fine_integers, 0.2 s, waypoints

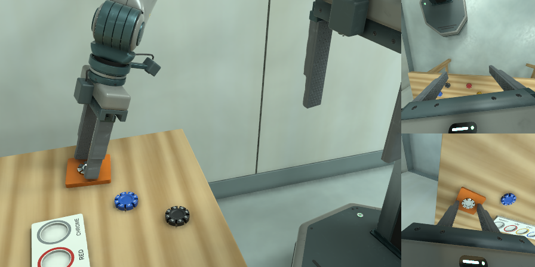R 799 -137 844, 34 0 -94, 0 100 0, 56. L 543 221 1051, 0 0 -100, 0 100 0, 128. Camera 928 557 1347, -39 -74 -55, -88 47 -1
79898,-13651,84446,17,27941,23,5594,54341,22095,105119,3,-31392,16,12800

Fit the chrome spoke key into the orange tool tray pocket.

79906,-13686,88396,59,27980,-10,5802,54359,22143,105099,3,-31402,7,12800
